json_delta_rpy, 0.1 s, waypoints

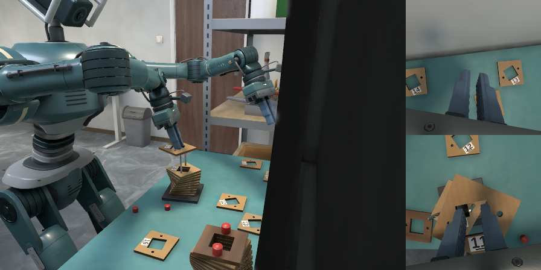R 363 92 973, 34 6 -94, 18 -98 1, 20. L 628 198 1054, 47 -17 -87, -35 -94 -1, 10. Base. Camera 720 -672 1281, -32 89 -31, 94 34 1

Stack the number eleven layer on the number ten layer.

{"right": {"position": {"x": -0.4, "y": 4.4, "z": -3.0}, "rotation": {"roll": 0.2, "pitch": -0.1, "yaw": 0.1}, "grip": 0.21}, "left": {"position": {"x": 0.1, "y": -0.7, "z": -0.6}, "rotation": {"roll": 0.0, "pitch": 0.0, "yaw": -0.2}}, "base": {"forward": 0.0, "left": 0.1, "turn_left": 0.0}}
